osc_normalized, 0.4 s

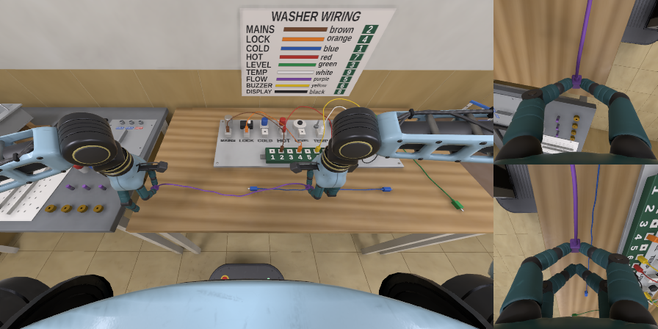R 347 -201 146, 9 -9 -99, 100 0 9, 7, tips 19 -12 130, 19 11 131, -19 5 130, -19 -5 130. L 347 283 145, 13 10 -99, -99 -11 -14, 7, tips 18 13 130, 19 -11 130, -19 -55 133, -19 59 131. Base. Camera 125 0 560, 58 0 -81, -1 -100 0

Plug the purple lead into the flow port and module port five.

[0.240, -0.009, 0.172, 0.745, -0.127, 0.124, 1.00, 0.000, 0.000, 0.000, 0.000, 0.000, 0.000, 0.000, 0.000, 0.000, 0.000, 0.000, 0.000, 0.144, -0.316, 0.171, -0.756, -0.214, -0.024, 1.00, 0.000, 0.000, 0.000, 0.000, 0.000, 0.000, 0.000, 0.000, 0.000, 0.000, 0.000, 0.000, 0.000, 0.000, 0.000]
